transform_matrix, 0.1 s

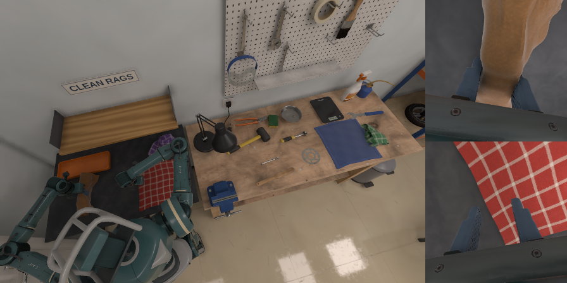R 376 -96 131, 24 -7 -97, -55 -83 -8, 40. L 505 211 99, 0 1 -100, -37 -93 -1, 34. Base. Camera -163 -303 1218, 41 -23 -88, -55 -83 -4
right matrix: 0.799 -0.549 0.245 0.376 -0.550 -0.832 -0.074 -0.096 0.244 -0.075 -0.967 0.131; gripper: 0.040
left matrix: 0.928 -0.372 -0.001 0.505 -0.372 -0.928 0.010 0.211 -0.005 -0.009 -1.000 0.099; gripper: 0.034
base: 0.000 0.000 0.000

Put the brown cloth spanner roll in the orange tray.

right matrix: 0.799 -0.549 0.245 0.376 -0.550 -0.832 -0.074 -0.096 0.245 -0.076 -0.967 0.131
left matrix: 0.973 -0.230 0.006 0.510 -0.230 -0.973 0.008 0.216 0.004 -0.009 -1.000 0.101; gripper: 0.025
